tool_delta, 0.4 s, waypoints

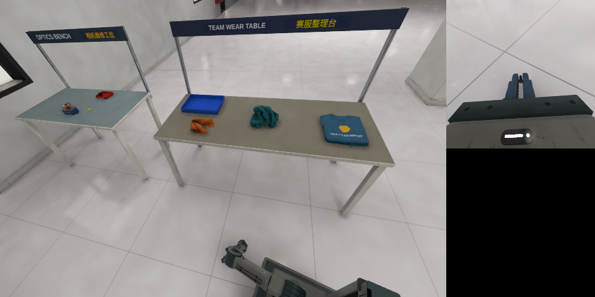R -163 1765 449, -76 55 -33, -40 0 92, 8. Base. Camera 1812, -6 70 71, 100 9 0

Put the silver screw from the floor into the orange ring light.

R519500487501500499499 B500500500
